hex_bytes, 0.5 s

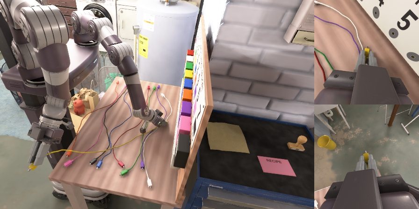R -364 580 370, -25 71 -66, -93 0 36, 13. L 99 745 759, 57 71 42, 60 -1 -80, 13. Base. Camera 769, 5 63 77, 100 -8 0

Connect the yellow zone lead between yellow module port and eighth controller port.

54746F6A4A4F7FF5B2FFF8D87816137907FE86FFF7800800800
